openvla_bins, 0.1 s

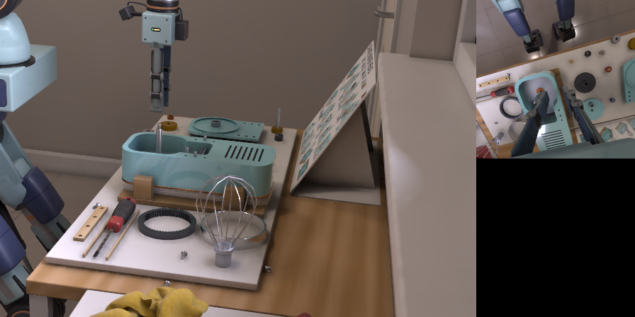R -160 -123 1578, -6 93 35, 16 -34 93, 35. Base. Camera 1366, 6 -93 -35

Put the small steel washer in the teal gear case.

126 130 146 128 128 128 65 128 128 128
